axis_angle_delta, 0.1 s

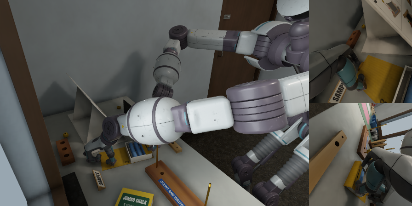R 738 -51 823, 61 7 -79, -11 99 0, 38, tips 21 18 143, 22 98 145, 8 54 93. L 946 -13 781, -5 3 -100, -89 45 6, 25, tips 24 -26 133, 25 -90 134, 9 -55 92. Base. Camera 874 630 1400, -21 -86 -46, -97 23 2

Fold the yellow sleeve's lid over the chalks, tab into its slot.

right position: 0.0 -0.1 -1.0; rotation: 0.87 0.49 -0.06 0.9; gripper: 4.0; thumb: 0.6 -0.3 0.1; index: 0.0 0.0 0.0; middle: 0.0 0.0 0.1
left position: -1.2 -0.1 -0.3; rotation: 0.00 0.00 1.00 4.5; gripper: 2.5; thumb: 0.0 0.0 0.0; index: 0.0 0.1 0.1; middle: 0.0 0.0 0.0
